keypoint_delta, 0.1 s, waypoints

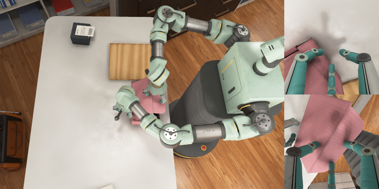R 159 1052 409, 11 99 1, 99 -11 5, 74, tips 0 -45 147, 39 22 146, -39 22 146. L -7 1179 354, 0 100 0, -100 0 -5, 48, tips 0 32 147, 27 -16 147, -27 -16 146. Base. Camera 2100, 7 93 36, 100 -8 0

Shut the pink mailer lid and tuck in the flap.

R569542504400447498382529495t500500500i500500500m500500500 L506499503t500500500i500500500m499500500 B500500500
